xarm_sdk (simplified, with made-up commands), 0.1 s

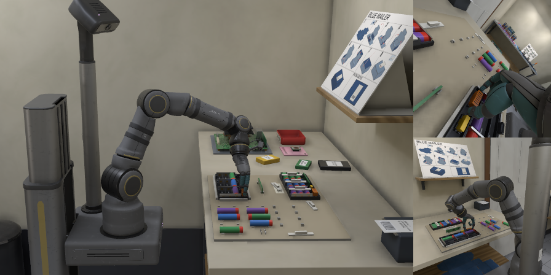R 448 67 34, 0 0 -100, 1 -100 0, 28, tips 12 11 105, 12 66 105, 5 37 62. Base. Camera 264 -1561 668, 3 96 -27, 100 -3 1
arm.set_servo_cartesian([447.9, 67.2, 33.7, 180.0, 0.2, 0.3])
arm.set_gripper_position(296)
arm.move_thumb(12.2, 11.0, 104.8)
arm.move_index(12.2, 66.4, 105.4)
arm.move_middle(5.5, 36.9, 62.1)
base.move(0.0, 0.0, 0.0)

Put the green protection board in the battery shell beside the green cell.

arm.set_servo_cartesian([448.5, 67.1, 36.5, 180.0, 0.2, 0.3])
arm.move_thumb(12.3, 11.1, 104.9)
arm.move_index(12.3, 66.5, 105.4)
arm.move_middle(5.5, 36.9, 62.2)
